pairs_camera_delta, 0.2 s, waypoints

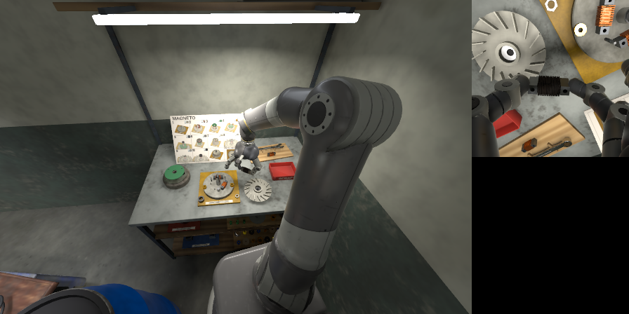R 50 61 807, 0 71 70, -88 -34 34, 48, tips 0 -39 176, 30 95 176, 0 33 178, -30 103 173. Camera 752, 0 -71 -70

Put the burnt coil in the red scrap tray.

position x=+48 y=-8 z=+22 rotation rx=+0.1 ry=+0.2 rz=-0.3 grip=-14 thumb thumb_x=+0 thumb_y=+13 thumb_z=-3 index index_x=+0 index_y=-1 index_z=+0 middle middle_x=+0 middle_y=-19 middle_z=-5 ring ring_x=+0 ring_y=-2 ring_z=+1
